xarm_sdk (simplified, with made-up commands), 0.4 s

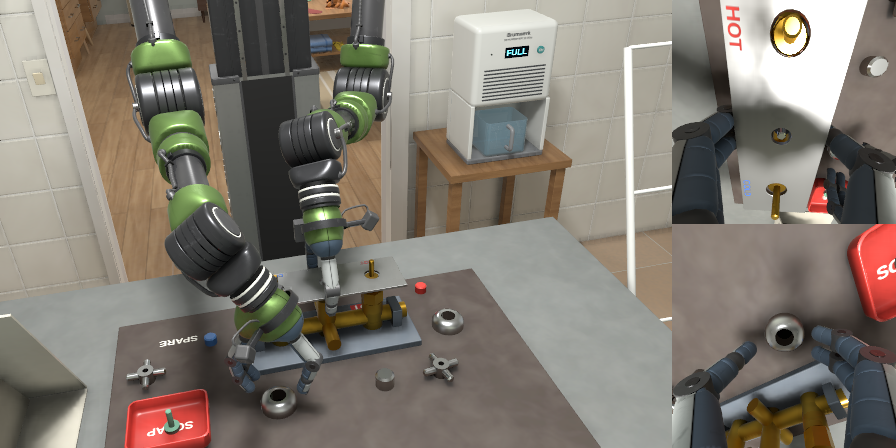R 702 -100 61, 0 0 -100, -42 -91 0, 57, tips 0 -38 145, 12 37 147, -12 37 146. L 578 -1 106, -2 -1 -100, 100 -1 -2, 56, tips 0 38 145, 12 -35 146, -12 -35 146. Base. Camera 1346 -131 693, -84 17 -51, 22 98 -4
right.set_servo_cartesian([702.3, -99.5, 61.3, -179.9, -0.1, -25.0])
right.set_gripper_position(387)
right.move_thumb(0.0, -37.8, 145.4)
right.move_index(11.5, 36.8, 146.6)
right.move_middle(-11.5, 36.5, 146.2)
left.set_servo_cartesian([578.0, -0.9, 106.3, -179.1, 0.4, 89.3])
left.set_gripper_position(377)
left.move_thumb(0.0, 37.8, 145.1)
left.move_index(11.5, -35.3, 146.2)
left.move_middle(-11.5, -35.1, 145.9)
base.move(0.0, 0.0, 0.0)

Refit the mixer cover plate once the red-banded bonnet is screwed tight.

right.set_servo_cartesian([702.1, -99.6, 61.4, -179.9, -0.1, -25.0])
right.set_gripper_position(390)
right.move_thumb(0.0, -38.1, 145.4)
right.move_index(11.5, 37.1, 146.6)
right.move_middle(-11.5, 36.9, 146.2)
left.set_servo_cartesian([578.1, -1.1, 103.6, -179.1, 0.4, 89.3])
left.set_gripper_position(276)
left.move_thumb(0.0, 30.2, 144.0)
left.move_index(11.5, -30.6, 145.4)
left.move_middle(-11.5, -31.0, 145.6)
base.move(0.1, 0.0, 0.0)
